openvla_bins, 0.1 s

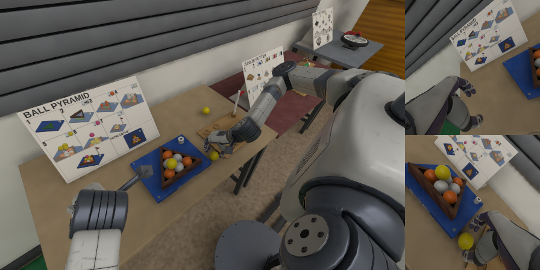R 53 76 819, -6 67 74, -84 -44 33, 50, tips 15 14 124, 24 79 125, 6 79 126, -10 40 66, -22 39 60. L -245 193 480, -6 67 74, 80 48 -37, 50, tips 15 -14 124, 23 -79 125, 6 -79 125, -10 -40 66, -21 -39 60. Base. Camera 691, 6 -67 -74

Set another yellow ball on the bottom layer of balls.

127 130 130 128 128 128 134 128 128 128 128 128 128 128 128 128 128 128 128 128 128 128 128 128 128 128 128 128 133 128 128 128 128 128 128 128 128 128 128 128 128 128 128 128 128 128 128
